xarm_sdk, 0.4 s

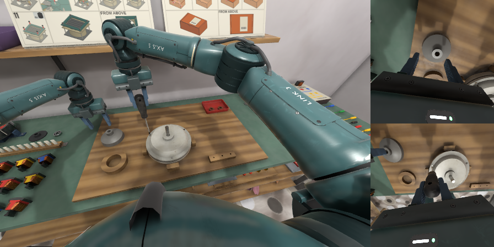R 514 61 251, 0 0 -100, 17 -99 -1, 31. L 583 274 120, 1 0 -100, 9 -100 0, 64. Base. Camera 109 -18 518, 70 -16 -70, -22 -98 0
right.set_servo_cartesian([514.4, 60.7, 251.3, -179.7, 0.2, 9.5])
right.set_gripper_position(242)
left.set_servo_cartesian([582.9, 273.7, 120.0, -180.0, -0.5, 5.1])
left.set_gripper_position(492)
base.move(0.0, 0.0, 0.0)

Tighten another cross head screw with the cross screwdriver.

right.set_servo_cartesian([514.5, 61.7, 240.4, -179.7, 0.1, 15.0])
right.set_gripper_position(167)
